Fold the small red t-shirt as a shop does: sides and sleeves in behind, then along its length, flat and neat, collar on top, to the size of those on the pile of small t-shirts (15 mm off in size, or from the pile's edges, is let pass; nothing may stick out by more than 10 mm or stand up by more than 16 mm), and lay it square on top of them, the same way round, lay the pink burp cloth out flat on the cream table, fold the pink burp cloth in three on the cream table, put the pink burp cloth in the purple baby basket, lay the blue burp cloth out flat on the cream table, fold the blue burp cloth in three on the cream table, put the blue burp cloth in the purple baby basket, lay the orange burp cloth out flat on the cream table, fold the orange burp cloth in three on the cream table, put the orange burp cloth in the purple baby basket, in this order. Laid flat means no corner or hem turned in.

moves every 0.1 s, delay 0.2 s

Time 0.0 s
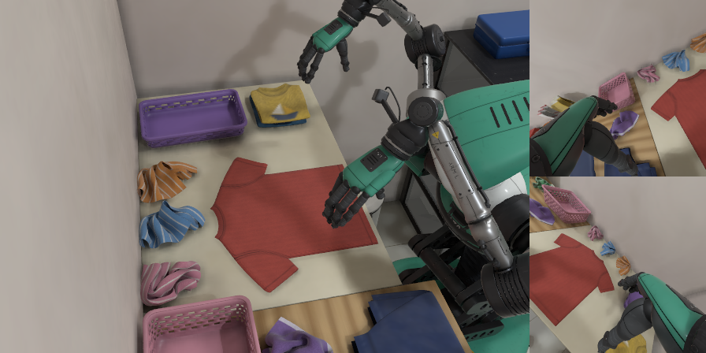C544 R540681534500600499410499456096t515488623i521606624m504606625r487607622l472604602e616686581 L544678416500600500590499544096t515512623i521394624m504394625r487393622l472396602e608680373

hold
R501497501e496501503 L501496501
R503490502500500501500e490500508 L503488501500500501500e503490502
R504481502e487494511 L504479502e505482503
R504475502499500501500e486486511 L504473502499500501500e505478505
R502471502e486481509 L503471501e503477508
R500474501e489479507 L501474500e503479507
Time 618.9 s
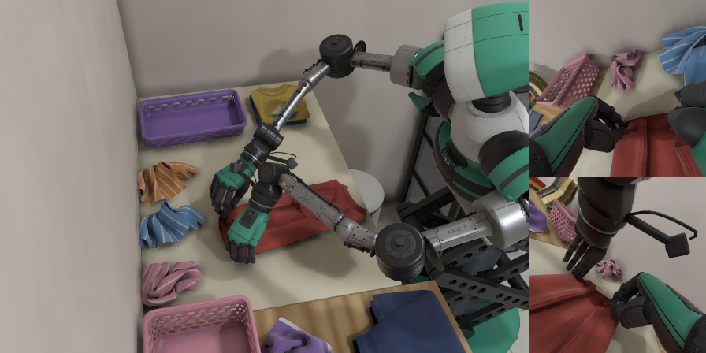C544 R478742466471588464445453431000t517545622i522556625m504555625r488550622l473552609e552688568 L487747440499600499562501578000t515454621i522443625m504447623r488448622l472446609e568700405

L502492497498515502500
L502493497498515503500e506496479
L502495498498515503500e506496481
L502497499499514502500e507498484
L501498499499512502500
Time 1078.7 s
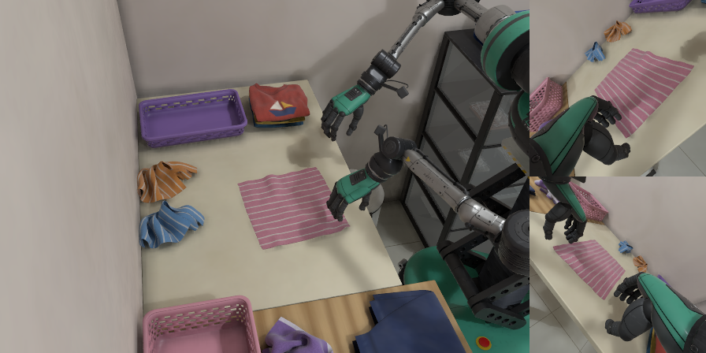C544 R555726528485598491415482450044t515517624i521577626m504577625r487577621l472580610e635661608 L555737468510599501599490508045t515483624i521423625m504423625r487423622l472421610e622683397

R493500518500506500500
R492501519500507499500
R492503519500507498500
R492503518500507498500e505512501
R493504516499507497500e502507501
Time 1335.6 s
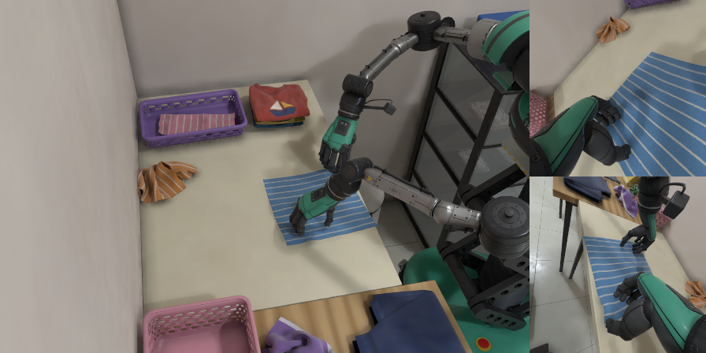C544 R556741514505599509450510414041t515519624i521575625m504575625r487575622l472577609e618683595 L533748464512599500599488498049t515485624i521422625m504421625r487421622l472418609e617686409

R499488503500510500500t500499500m500501500 L494501498
R498488504501511500500t500498500i500501500m500501500r500501500l500501500 L493501498
R498489505501512500500t500499500 L493501498i501497500
R498489507500512500500t500499500i500501500m500501500r500502500l500502500 L493501498
R498490508500511500500i500501500r500501500 L494501498i500497500
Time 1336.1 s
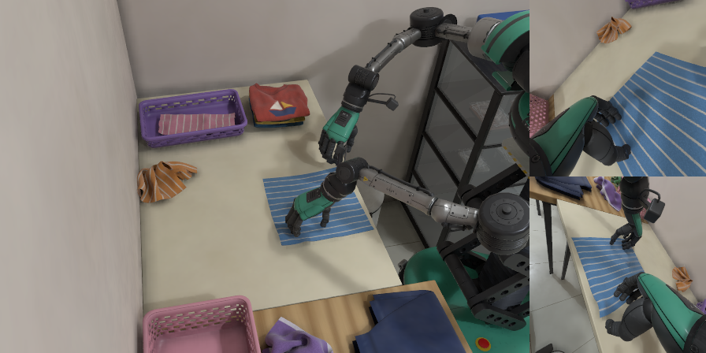C544 R556735515507599508436510424044t515517624i521576625m504576625r487577622l472579609e620681597 L530748463512599500599488498048t515485624i521423626m504421625r487421622l472418609e617686411

R497491509500511500500t500499500i500501500m500501500r500501500 L494501499i500497500m500499500
R497492510500511500500i500501500m500501500 L495501499
R497493511500511500500t500498500i500501500m500501500r500501500l500501500 L496500499
R497495511500511500500m500501500 L498492499m500499500
R497497511500510500500i500501500m500501500r500501500 L501483499
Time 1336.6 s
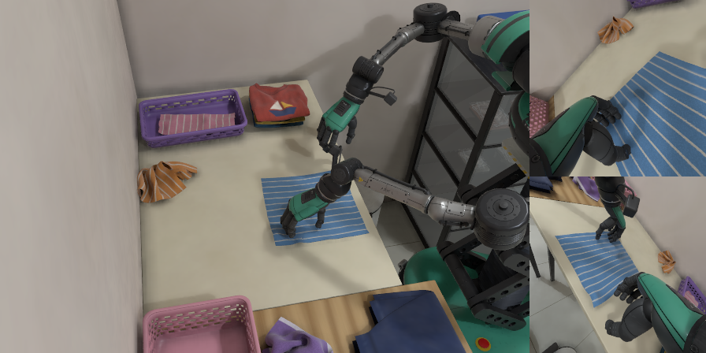C544 R554730520508599506421510439046t515516624i521577625m504578625r487578622l472580609e622678599 L527748463512599500599488498049t515485624i521421625m504421625r487421622l472418609e616686414

R498497511501509500500 L504479498i500501500e499489490
R498497511501508500500i500501500m500501500r500501500l500501500 L506480497
R498498511500507500500 L509480496
R498499510500507500500 L513480495500500500500
L518481493
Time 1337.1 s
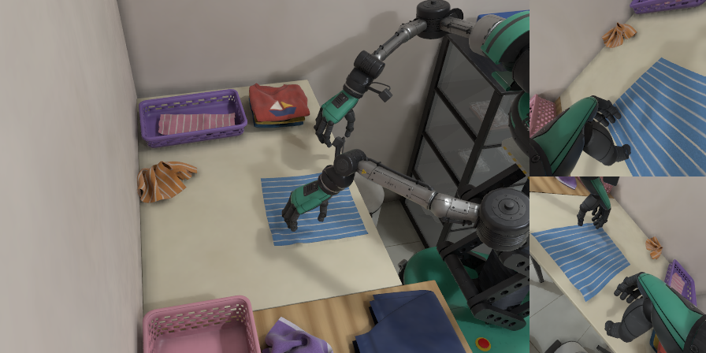C544 R553729526509599505412510454049t515515624i521579625m504579625r487579622l472581610e624676601 L529740462512599500599488498050t515485624i521420625m504420625r487421622l472418609e616682411

L523482490500500500500
R500500500 L527484488500500500500
L529486488
L530489488e514495473
L530493487e515495474
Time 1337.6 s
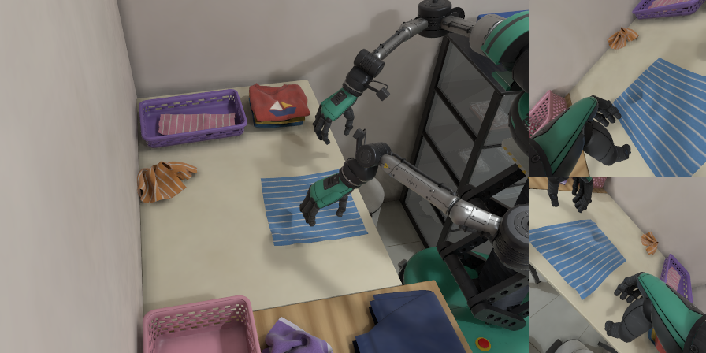C544 R552729528510599504410511458049t515515624i521579625m504579625r487579622l472582610e625676602 L540730457510599500599490498050t515485624i521420625m504420625r487421622l472418609e620680398

L529496487500500500500
L526498489
L516499493
L506500498
hold
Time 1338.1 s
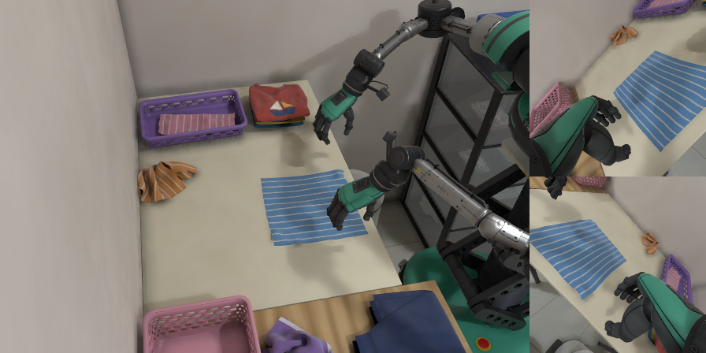C544 R552729528510599504410511458049t515515624i521579625m504579625r487579622l472582610e625676602 L555727451509600500600491498050t515485624i521420625m504420625r487421622l472418609e629679385

hold
hold
hold
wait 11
R501502492 L504503506
R502505484 L508506512
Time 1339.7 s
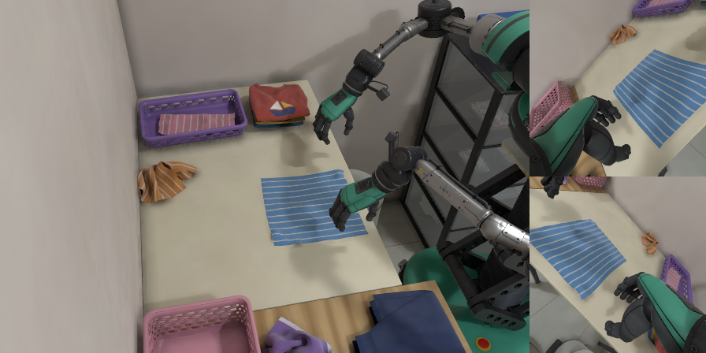C544 R552729528510599504410511458049t515515624i521579625m504579625r487579622l472582610e625676602 L555728451510599500599490498050t515485624i521420625m504420625r487421622l472418609e629679384

R503507481 L510509515
R503508481 L510510515
R504511480 L511512515
R504513480e490508491 L510514515
R503514483e491508491 L509516513
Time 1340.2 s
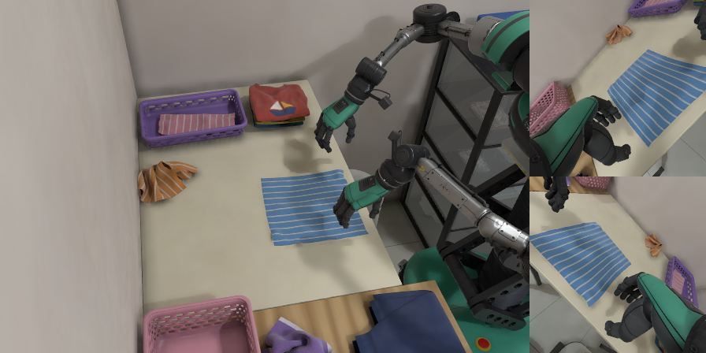C544 R553731520510599504410511458049t515515624i521579625m504579625r487579622l472582610e621679598 L559731457510599500599490498050t515485624i521420625m504420625r487421622l472418609e628681386

R502515486e492508491 L507517512
R502517489e494508493 L506518509
R501516492 L504517506
R501515496 L502516503e500504503
R501515499 L501515501
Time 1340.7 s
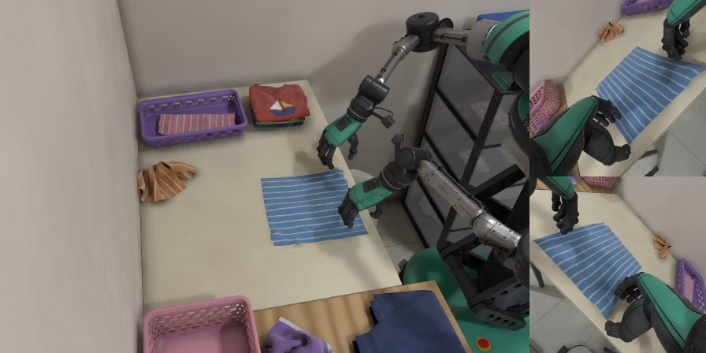C544 R555739512510599505410511458049t515515624i521579625m504579625r487579622l472582610e617684594 L563740463510599500599490498050t515485624i521420625m504420625r487421622l472418609e627685389

R500515500 L501515500
R500514500 L501514500
R500509500 L500508500
L500503500
hold
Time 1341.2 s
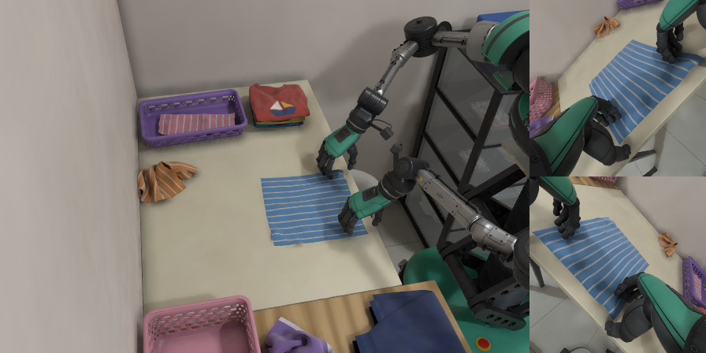C544 R555747511510599504410511458049t515515624i521579625m504579625r487579622l472582610e617687593 L564748464510599500599490498050t515485624i521420625m504420625r487421622l472418609e628688390

Ri500501500
Ri500502500m500501501 Lm500501500
R503502501 L503502501
R506502501m500502501 L506502501i499500500
R508502502 L508501501
R509502502 L509501501
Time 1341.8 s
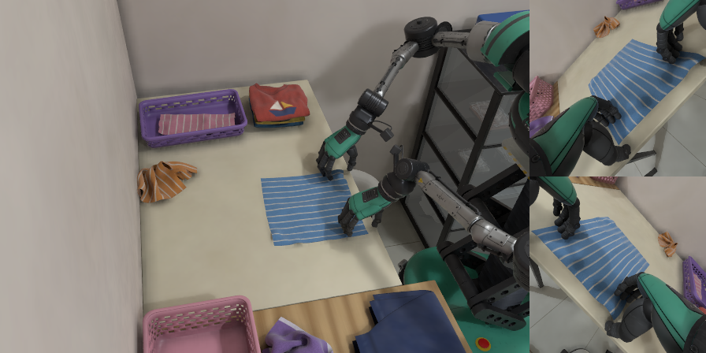C544 R555748511509600504410510458049t515515624i521579625m504579625r487579622l472582610e617687593 L564748464509600500600491498049t515485624i521421625m504421625r487421622l472418609e628689390

R509502502 L510501502i500501500
R510502502i500499500 L511501502m500499500
R511502502 L511502502
R511502503m500500501 L511502502
R510502503 L511501501i501501500m500500501
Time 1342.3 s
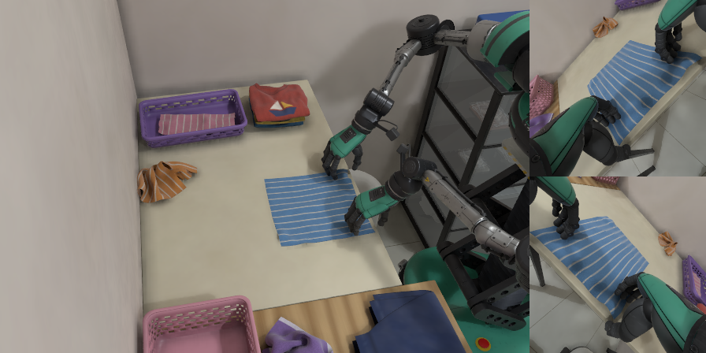C544 R559748511509600504410510458050t515515624i521580625m504580625r487579622l472582610e619686595 L568748465509600500600491498049t515485624i520421625m504421625r487421622l472418609e629689389

R510502502 L511501501
R510502502 L510502501
R509502502 L510502502
R508502502 L509502502e500498499
R507502502m500499500 L507502501
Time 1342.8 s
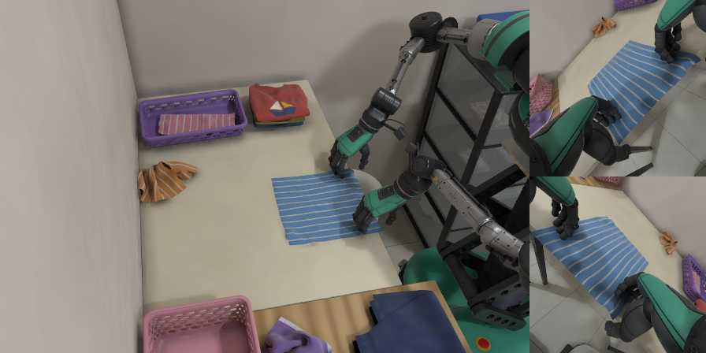C544 R564748512509600504410509458050t515515624i521579625m504580625r487579622l472582610e622685597 L573748466509600500600491498049t515485624i521421625m504421625r487421622l472418609e630690388

R505502501 L504502500
hold
hold
hold
R501503501499501504500i500499500l501499500 L502503500500500504500m500501500
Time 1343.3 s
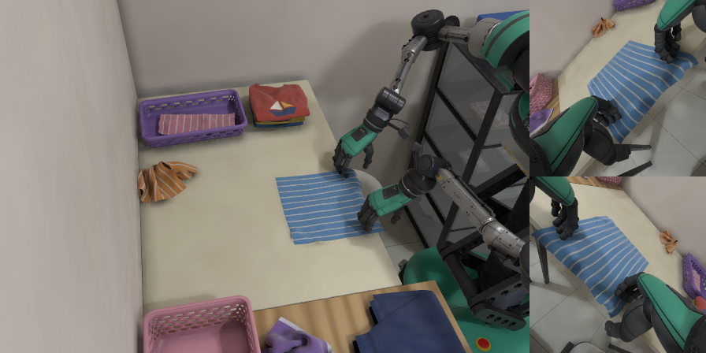C544 R567748513509600504410510458049t515515624i521579625m504579625r487579622l472582610e623684598 L576748467509600500600491498049t515485624i521421625m504421625r487421622l472418609e630689388

R501505502497501509500i500500501r500498500 L503504500500500509500t500499500r500502500l500502500
R502505502495500512500t501505500i500498500m500499500r500494500l500494500 L503505500500500512500t501494500i500503500m500501500r500506500l500506500
R502505502495500512500t501500500i500500501m500501500r500499500l500500499 L502505499501500512500t500499500i499500500r500501500l501500500
R502505502495500512500i500501500r500502500l500501500 L502505499501500512500t500501500r500498500
R502505502495500512500m500502501l500503500 L502505500501500512500t500503500m500499500l500497500
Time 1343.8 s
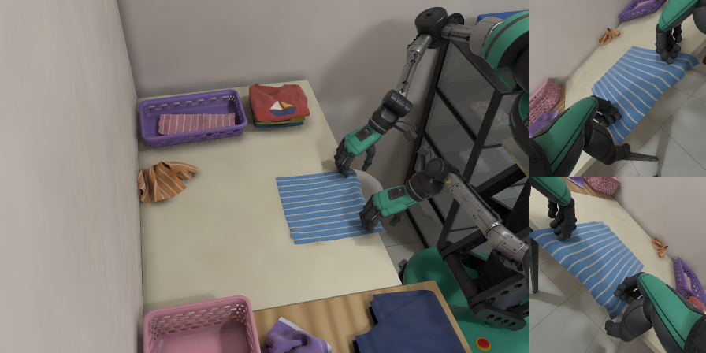C544 R567749513496600498409495458045t515517624i521578626m504578625r487576622l472578610e626683600 L576749467495600500600505498045t515482624i521423625m504422625r487424622l472422609e632691386

R502505501495500511500t500499500 L503505500500500513500i500499500
R502505501495500511500t500499501i500502500m500502501r500501500l500501500 L503505500500500513500m500498501r500499500l500499500
R501506501495500512500t500499501i500501500r500501500 L502505500501500512500t500501500m500498501e505506498
R501506501495500512500t500498500i500501500m500503501r500502500l500502500 L501504500501500511500m500498501r500499500
R501505501495500512500 L501504499500500510500m500498501
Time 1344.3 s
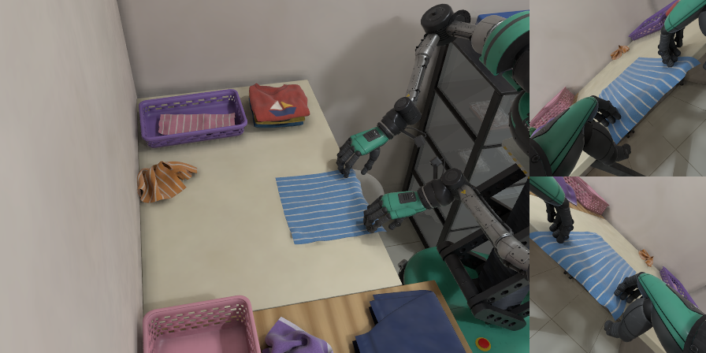C544 R567751513475596488413472460050t515515625i521579626m504579625r487579622l472581609e632683604 L577751467473596500596527498048t515485624i521421625m504421625r487421622l472419610e637696385

R501505502495500512500i500501499m500502500 L501504499500500510500t500501500i500499500
R501505501495500512500i500501500l500501500 L501504499500500511500m500499500
R501504500495499512500t500501500i500499500r500498500l500498500 L500504500501500511500t500499500i501500500m500500499r500502500l500501500
R500503500495499511500t500506500i500497500m500498500r500494500l500494500 L499503500501500510500t500494500i500503500m500502499r500506500l500506500
R499502500495500510500t500502500i500498500r500498500l500499500 L499501500501500510500t500498500i500502500m500503500r500502500l500501500
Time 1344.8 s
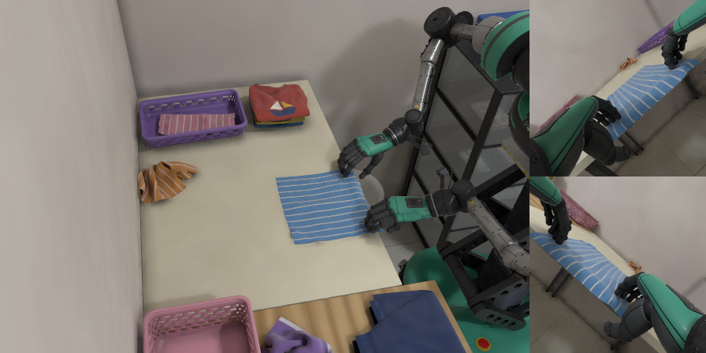C544 R567753513455587480421450464053t515513624i521581625m504582626r487581622l472583609e636685604 L577753467454589501589546498051t515486624i521421625m504419626r487420622l473418609e639700384

R499501499496500509500t500503500i500498500r500496500l500497500 L498500500500499510500t500497500m500501500r500504500l500504500
R499500499496500509500t500508499i500495500m500497499r500497500l500496500 L498501500500499510500t501491499i500505500m500503500r500503500l500503500e500504504
R498500499496500510500t500502500i500497500m500495500r500499500l500498500 L498501500500500511500t500498500i500504500m500504500r500502500l500502500
R498501499495500511500t500505500i500497500m500497500r500497500l500497500 L498501500501500512500t500496500m500502500r500503500l500503500
R498502500495500511500t500499500r500499500l501500500 L498501500501500512500t499501500i500501500m500501500r500501500l500501500
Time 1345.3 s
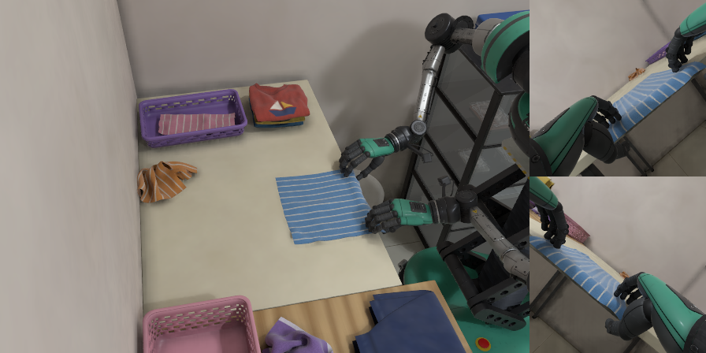C544 R566753513440575473431434469042t515520624i521575625m504579625r487575622l472577609e638690604 L575753467439579501579561499039t515478624i521425625m504423625r487426622l473424610e641703386

R498500499496500510500t500502500i500496500m500495500r500496500l500497500 L498500500500500511500t500497500i500504500m500505500r500504500l500503500
R498495499499500502500t500503500i500495500r500495500l500496500 L498497500500500505500t500497500i500505500m500505500r500504500l500504500
R498490498502500495500i500495500m500493500r500494500 L498492500500500499500t500497500i500505500m500505500r500505500
R499488499502500495500t500504500i500495500m500495500r500494500l500495500 L499490500t500497500i500505500m500505500r500504500l500504500
R501491500t499504500i500495500m500495500r500494500l500495500 L501492500500500500500t500497500i500505500m500505500r500505500l500505500
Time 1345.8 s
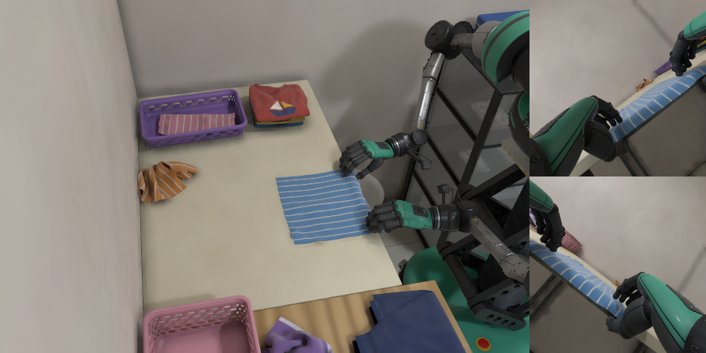C544 R564752512432566469440425473033t515523624i521570625m504572625r487570622l472573609e638694602 L574752467427569502568573499031t515476624i521431625m504429625r487431622l473428610e642706388

R500493501501500498500i500495500m500495500l500495500 L501493500500500499500t500497500i500505500m500505500l500505500
R500493500502500496500t500504500i500495500m500495500r500495500l500495500 L501493500500500497500t500496500i500505500m500505500r500505500l500506500
R501494500t500504500i500495500m500495500r500496500l500494500 L501494500500500497500t500496500i500505500m500505500r500504500l500505500e497494497
R502495500t500507500i500495500m500495500r500494500l500494500 L502496500t500494500i500505500m500505500r500505500l500506500
R501497501t500504500i500495500m500495500l500494500 L502496500t500496500i500505500m500505500r500505500
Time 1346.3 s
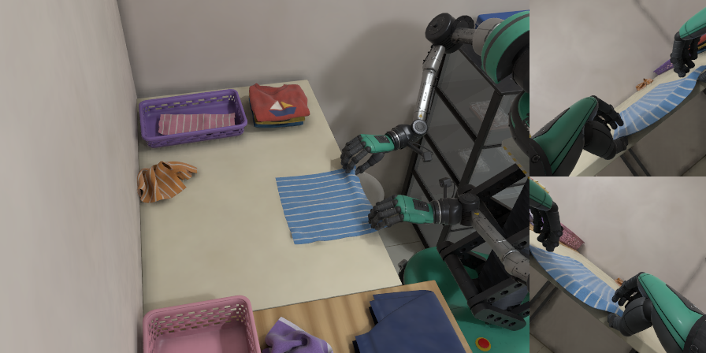C544 R565748512436572471435430470020t515528624i521563625m504564625r487562622l472566609e638689604 L574748467430571501571570499019t515471624i521438625m504436625r487438622l472436610e642704386

R501497501t500504500i500495500m500495500r500494500l500494500 Lt500496500i500505500m500505500r500505500l500506500
R501498500501500499500t500504500i500494500m500495500r500494500l501494500 L500498500500500499500t500496500i500505500m500505500r500505500l500506500
R501500500501500497500t500505500i500494500m500494500r500494500l501494500 L500499500500500498500t499496500i500506500m500505500r500506500l500506500
R500500500t500505500i500494500m500494500r500494500l500494500 L500499500500500498500t499496500i500506500m500505500r500506500l500506499
Rt500505500i500494499m500494500r500494500l500494500 Lt500496500i500506499m500505500r500506500l500506499
